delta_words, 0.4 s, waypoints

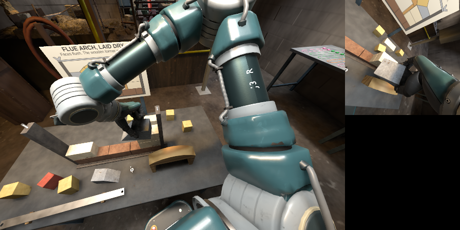R -128 350 246, 36 93 -12, -2 14 99, 51, tips 16 15 124, 23 81 125, 6 81 125, -10 43 56, -22 42 51. Base. Camera 683, 0 75 66, 100 0 0

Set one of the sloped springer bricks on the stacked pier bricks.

R left 4 down 53 away 73 ccw 7 close 15t503540488i498478496m500479494r500500500l501499501 B500500500
